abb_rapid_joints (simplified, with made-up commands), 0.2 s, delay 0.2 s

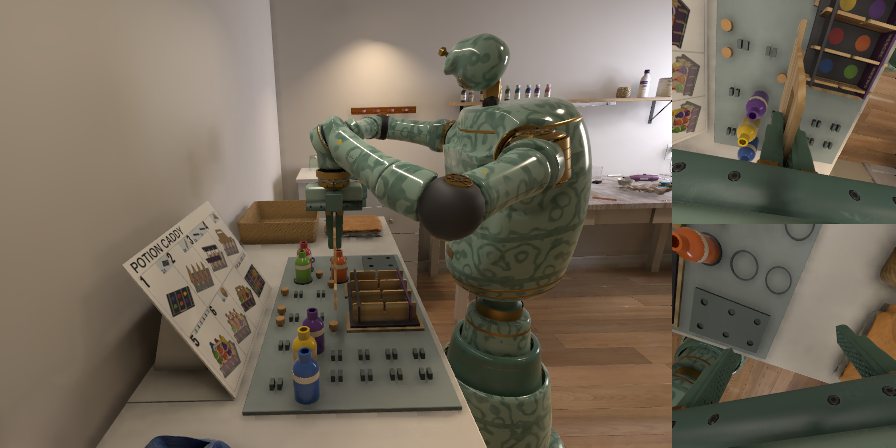R joints 107 53 -95 122 130 -108 69, 414 -214 205, 0 0 -100, 57 -82 0, 110. L joints 88 47 -67 109 137 -135 20, 469 227 223, 1 0 -100, -100 1 -1, 4. Torso joints 306. Base. Camera 470 970 496, -1 -95 -30, -100 1 -3
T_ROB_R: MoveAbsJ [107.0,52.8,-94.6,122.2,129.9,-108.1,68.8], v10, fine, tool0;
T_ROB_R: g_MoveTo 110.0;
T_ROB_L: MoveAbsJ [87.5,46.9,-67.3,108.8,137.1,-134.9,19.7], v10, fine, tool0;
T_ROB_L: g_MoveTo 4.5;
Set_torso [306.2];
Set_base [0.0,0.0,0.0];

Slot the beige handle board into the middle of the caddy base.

T_ROB_L: MoveAbsJ [91.7,39.9,-73.5,124.4,139.1,-129.1,39.8], v400, fine, tool0;
T_ROB_L: g_MoveTo 0.0;
Set_base [0.2,-0.1,0.0];
